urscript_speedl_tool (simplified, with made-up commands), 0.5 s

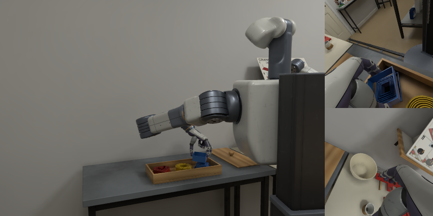R 654 140 1362, 0 100 0, -6 0 100, 96, tips 15 -12 123, 21 106 124, 4 106 125, -13 107 122, -28 104 102. L 188 389 1259, -6 98 -19, -96 0 27, 65, tips 15 -7 124, 23 -87 125, 6 -87 125, -10 -42 56, -22 -41 51. Base. Camera 1281, 0 11 99, 100 3 0

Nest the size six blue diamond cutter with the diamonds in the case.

right: speedl(in_tool([0.000, 0.000, 0.000, 0.00, 0.00, 0.00]), a=5)
right: rq_move(0)
right: set_thumb([0.000, 0.000, 0.000])
right: set_index([0.000, 0.000, 0.000])
right: set_middle([0.000, 0.000, 0.000])
right: set_ring([0.000, 0.000, 0.000])
right: set_little([0.000, 0.000, 0.000])
left: speedl(in_tool([-0.003, -0.019, 0.002, -0.02, 0.01, 0.10]), a=5)
left: rq_move(120)
left: set_thumb([0.000, 0.000, 0.000])
left: set_index([0.000, 0.000, 0.000])
left: set_middle([0.000, 0.000, 0.000])
left: set_ring([0.000, 0.000, 0.000])
left: set_little([0.000, 0.000, 0.000])
set_base([0.000, 0.000, 0.000])
